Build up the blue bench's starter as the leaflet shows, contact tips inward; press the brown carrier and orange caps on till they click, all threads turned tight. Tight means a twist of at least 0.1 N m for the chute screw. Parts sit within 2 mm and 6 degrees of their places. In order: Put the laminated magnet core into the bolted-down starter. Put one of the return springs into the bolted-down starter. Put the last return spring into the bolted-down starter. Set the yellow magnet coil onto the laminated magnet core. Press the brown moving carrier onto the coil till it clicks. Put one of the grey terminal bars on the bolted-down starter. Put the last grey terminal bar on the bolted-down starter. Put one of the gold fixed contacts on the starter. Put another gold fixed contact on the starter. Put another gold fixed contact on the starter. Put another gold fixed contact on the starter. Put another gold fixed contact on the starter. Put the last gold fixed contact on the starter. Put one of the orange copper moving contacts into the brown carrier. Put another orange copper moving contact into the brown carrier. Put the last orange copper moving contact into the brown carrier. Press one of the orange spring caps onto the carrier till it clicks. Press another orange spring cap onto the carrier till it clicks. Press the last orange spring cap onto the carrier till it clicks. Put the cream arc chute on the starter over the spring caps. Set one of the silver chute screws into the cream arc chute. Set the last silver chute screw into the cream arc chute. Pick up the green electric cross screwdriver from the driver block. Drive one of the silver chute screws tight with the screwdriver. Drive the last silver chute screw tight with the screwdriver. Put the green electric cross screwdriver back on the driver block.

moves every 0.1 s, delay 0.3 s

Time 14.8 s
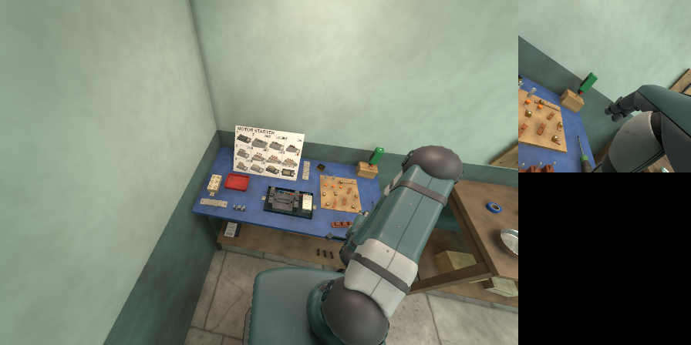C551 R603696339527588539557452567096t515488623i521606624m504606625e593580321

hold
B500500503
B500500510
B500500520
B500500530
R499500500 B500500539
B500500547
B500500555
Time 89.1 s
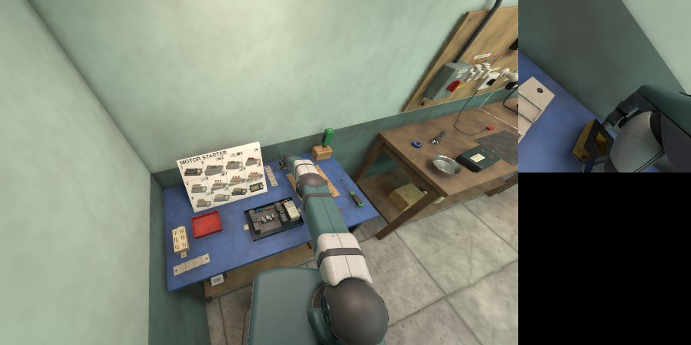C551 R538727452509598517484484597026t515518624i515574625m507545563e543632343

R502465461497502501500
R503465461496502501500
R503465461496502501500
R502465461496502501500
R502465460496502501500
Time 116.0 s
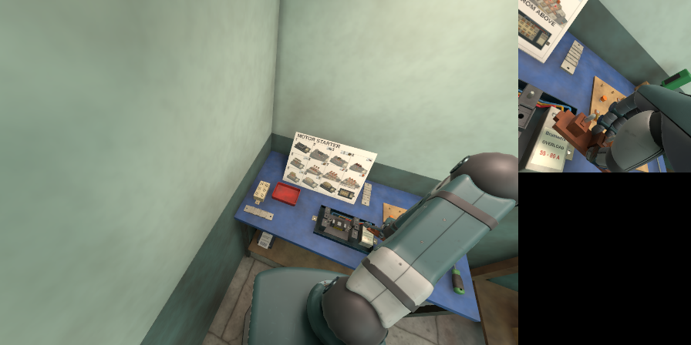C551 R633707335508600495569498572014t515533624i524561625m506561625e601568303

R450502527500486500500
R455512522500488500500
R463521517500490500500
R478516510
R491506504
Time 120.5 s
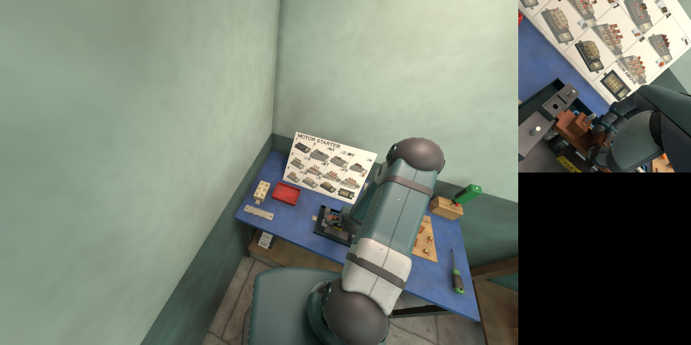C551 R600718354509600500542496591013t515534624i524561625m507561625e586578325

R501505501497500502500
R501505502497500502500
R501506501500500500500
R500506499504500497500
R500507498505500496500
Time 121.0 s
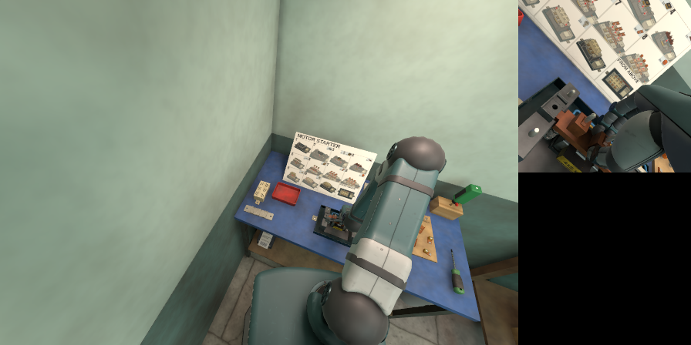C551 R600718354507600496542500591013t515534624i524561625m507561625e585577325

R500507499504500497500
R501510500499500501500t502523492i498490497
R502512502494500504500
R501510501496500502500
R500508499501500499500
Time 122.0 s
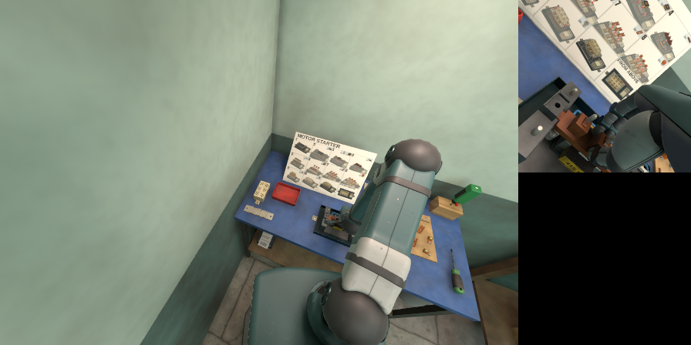C551 R600720354509600500542496590013t514533624i523560625m506561625e586580326

R501500500
R501497500
hold
hold
Rt502517494i499492497m499492497
Rt501506498i500497499m500497499
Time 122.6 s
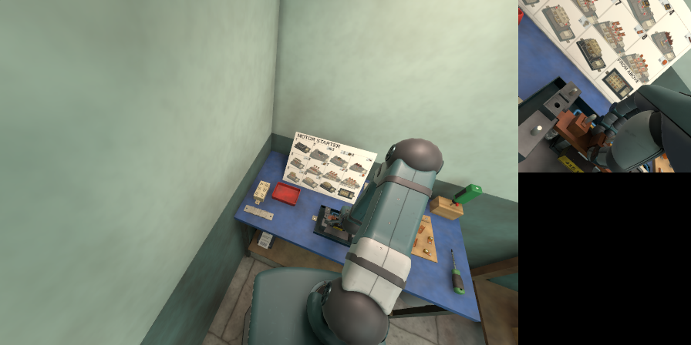C551 R600719354509600499542497591013t515533624i523561625m506561625e586579325

Rt500499500i500501500m500501500
Rt500497500i500503500m500503500
Rt500496500i499505500m500505500
Rt500493500i500508500m500508500
Ri500506500m500505500
Rt500496500i501503500
Rt500499500
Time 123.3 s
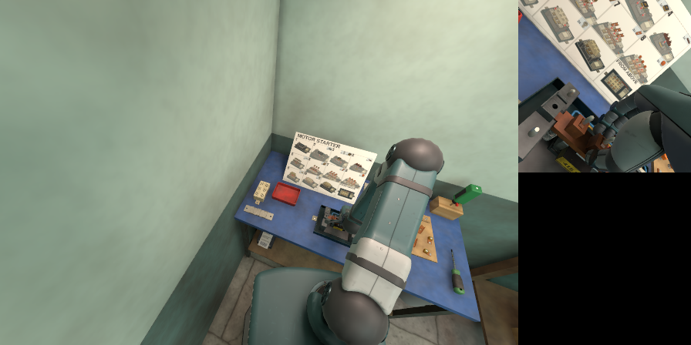C551 R600719354509600499542497591022t515529625i523565625m506565625e586579325

hold
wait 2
R500483499
R500466500
R500460500
R499463500
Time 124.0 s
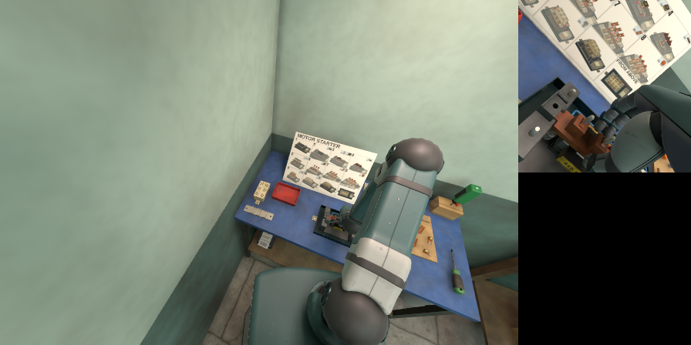C551 R600719354509600499542497591030t515524625i524569625m506569625e586579325

R500478500
R500493500
hold
hold
Ri500502500
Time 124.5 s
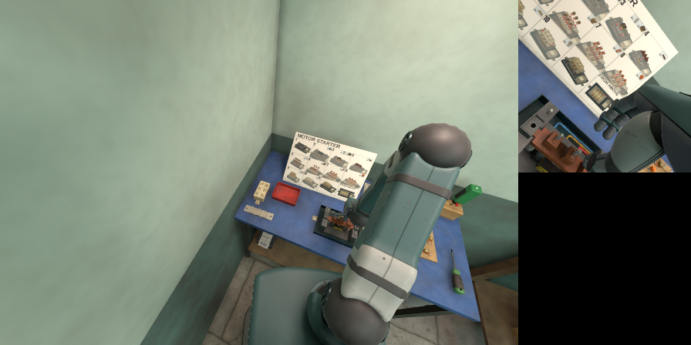C551 R600702354509600500542496591030t515524625i524569625m506569625e581562317

Rt500492501i499511502m499492494
Rt500479502i496524502m499478477
Rt500470500i494528500m499477462
Rt501472497i493524496m502486462
Rm501497476
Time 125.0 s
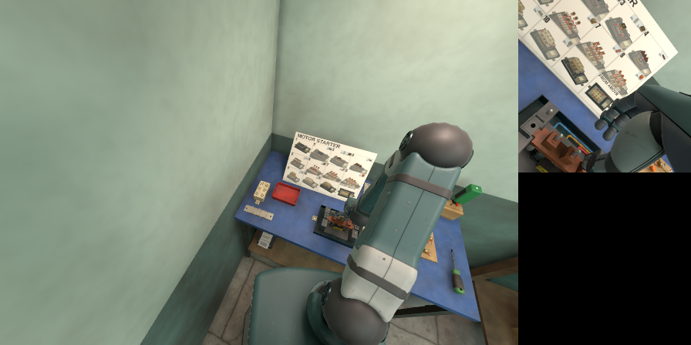C551 R600701354509600499542497591035t515520625i523576627m505564622e580562317

Rm500498490
Ri499502499m500499494
hold
R497501502t499505501i499491501
R482505513501498502500t500511501i500482501
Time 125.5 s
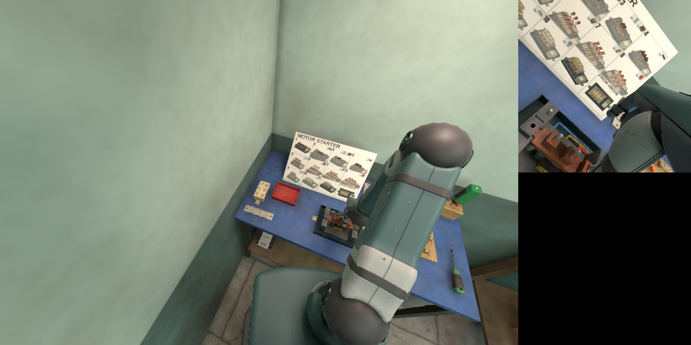C551 R600702354509600499542497591071t515489623i516605624m506544579e580562317

R465509524503496504500t500515501i500484501
R456511528503495505500t500513500i500486500
R453511526503494505500t500512500i500493500
R452511524503494506500t500511500i500494500
R450511522503495506500t500506500i500496500
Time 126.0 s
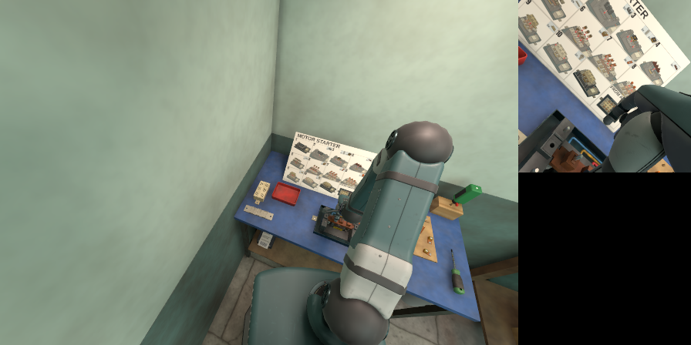C551 R590704361505600502539496592050t515501624i515588625m506543575e576565321

R449510519503495506500t500504500
R447511516502495506500i500497500m500500499
R447511513502495506500t500510499i500490499m500500497
R446511511502494506500t500503500i500496500m500500499
R445510509501494506500t500499500i500503500m500500501
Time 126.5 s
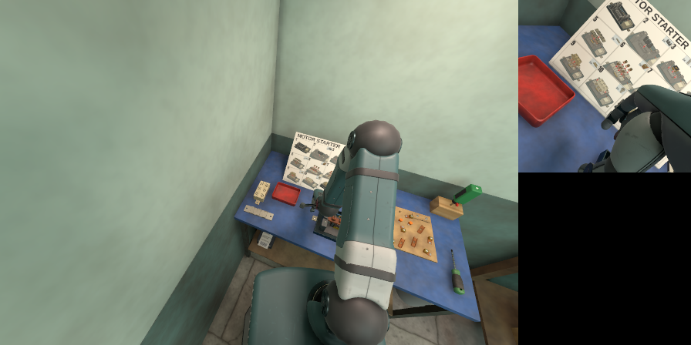C551 R564710373494600507529495596034t515512624i515580625m506543575e562571331

R445510506501495507500i500506501
R445510502501495507500t500498500
R446510500501495506500
R446511498500494506500
R445511495500494506500
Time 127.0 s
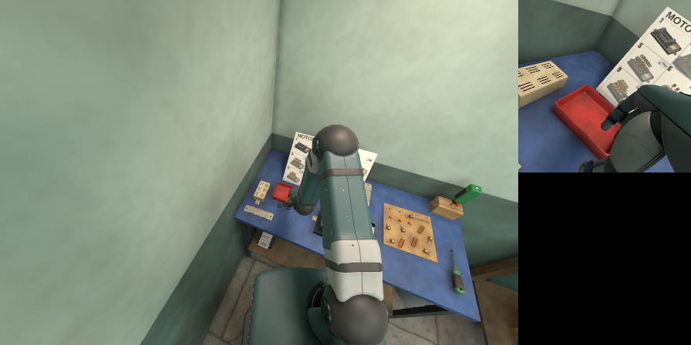C551 R535716378482598508520496598032t515514624i515579625m506543574e544578336

R445510492500495507500
R450509490499495506500
R469505493
R489502497500499502500
hold
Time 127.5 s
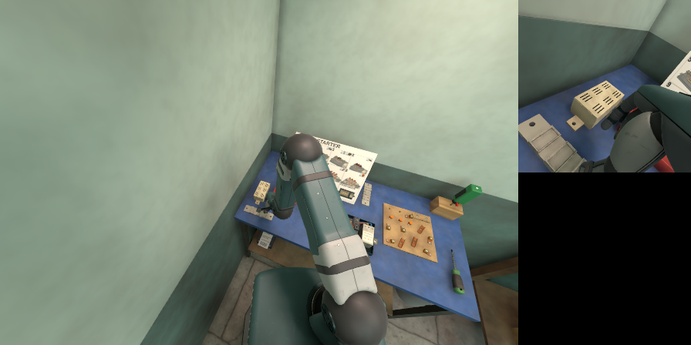C551 R506722375470595505510498599032t515514624i515579626m506544575e526585337

hold
R498516499
R497530498500499500500
R498528499
R500518500
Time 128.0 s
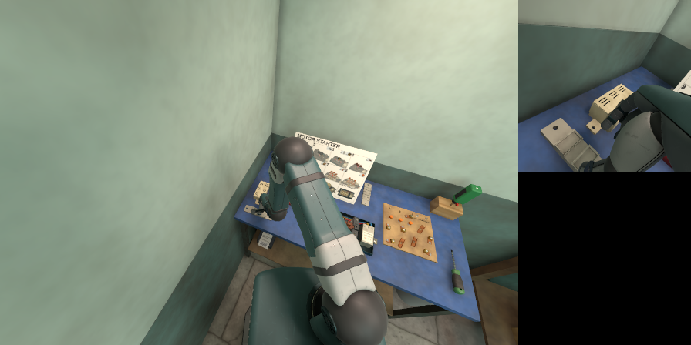C551 R500724374468595504508498600032t515514624i515579626m506544575e520587336

R501508499
hold
hold
R500500501500494495500
R499500501500489490500
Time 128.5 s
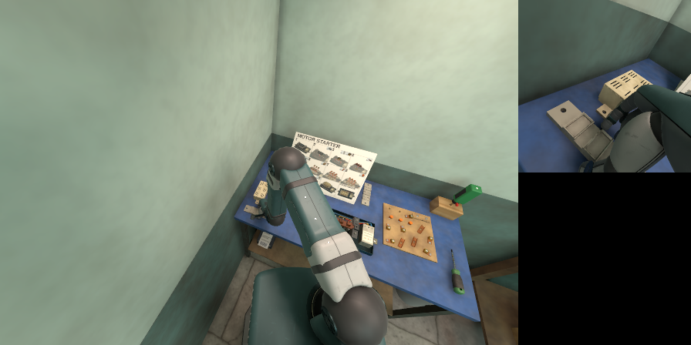C551 R499734374468595504507498600032t515514624i515579626m506544575e519598339

R498500501500487489500
R498500500501486489500
R498500500502486489500t498500500
R498500500502486490500
R498500500502486490500
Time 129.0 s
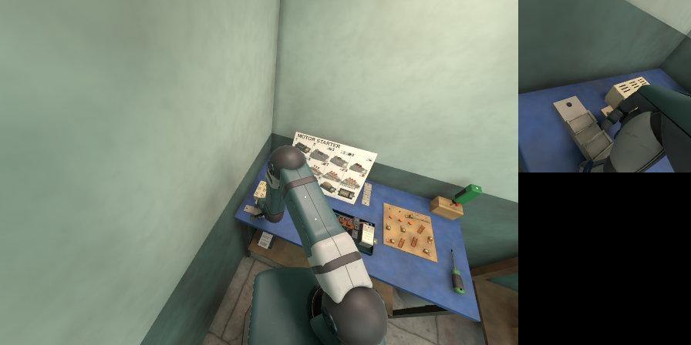C551 R499734374481598500491498600032t516514624i515579626m506544575e518596338

R498500500503486490500
R498500499504486491500
R498500499504486491500
R498500499504486491500
R498500499505486491500
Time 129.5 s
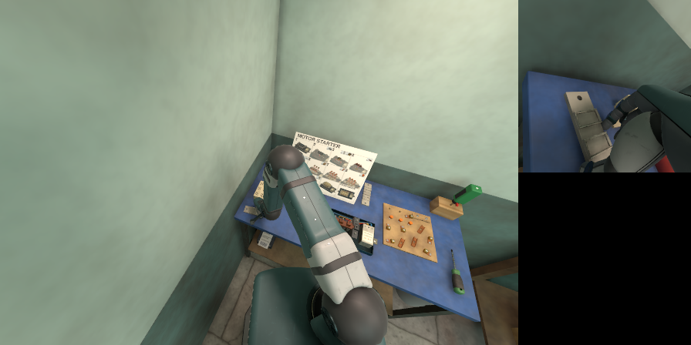C551 R499734374500600502465498593033t515514624i515580626m506544575e517595337

R498500498506486491500
R498501498506486491500
R498501498507486492500
R499501498507487492500
R499501498508487492500
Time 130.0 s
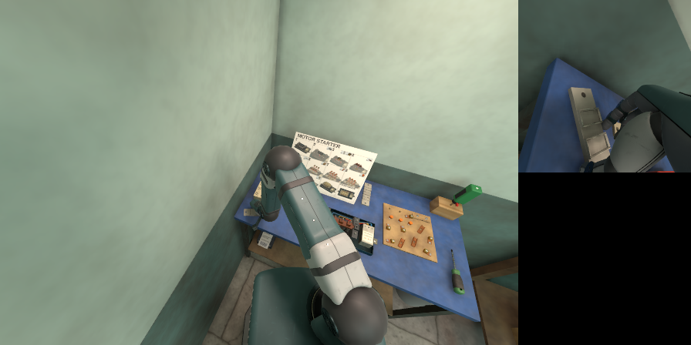C551 R499734374515598513441498580033t515514624i515580626m506544575e515595336

R499501498509487492500
R499501497509487492500t500500501
R499501497509489493500
R500501498506493496500t501500500
hold
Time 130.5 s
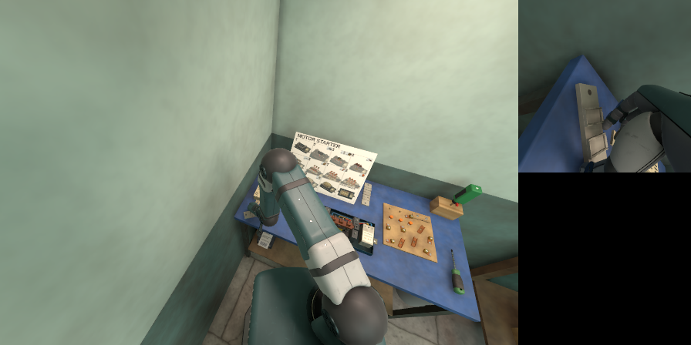C551 R499734373524591533422498563033t515514624i515580626m506544575e513597336

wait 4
R500501500t501501500
hold
hold
R499483500i499499499
R499468500
R500475500
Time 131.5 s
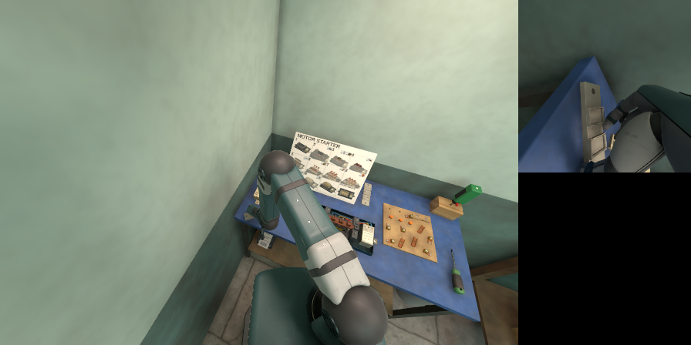C551 R499734373526587541417499556033t515514624i515580626m506544575e512599336

R501491500i501501501
Ri501501501
hold
R500500500
hold
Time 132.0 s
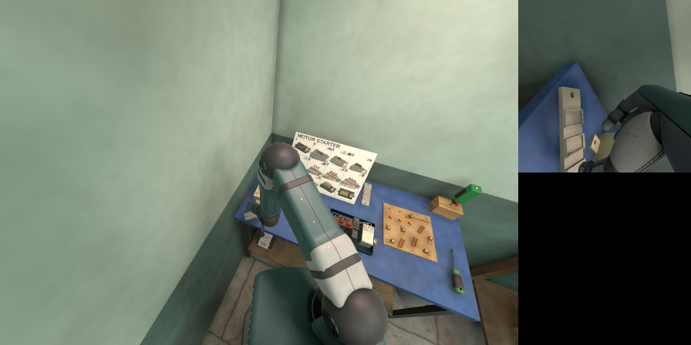C551 R498725373526587541417499556032t516515624i515579625m506544575e513590334

Rt500499500i500501500
Rt499493501i499508501
Rt499484501i499517500
Rt500478499i500522498
Rt501481497i501517497
hold
